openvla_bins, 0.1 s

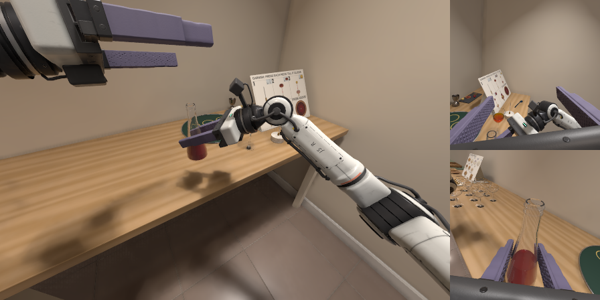R -108 -36 449, -87 20 44, 26 -58 78, 48. L -70 -169 254, 79 -30 53, 60 23 -77, 128. Base. Head 3 36. Camera 419, 0 -80 -59

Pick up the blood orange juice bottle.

134 123 113 128 128 128 75 128 128 128 128 128 128 255 128 128 128 128 128
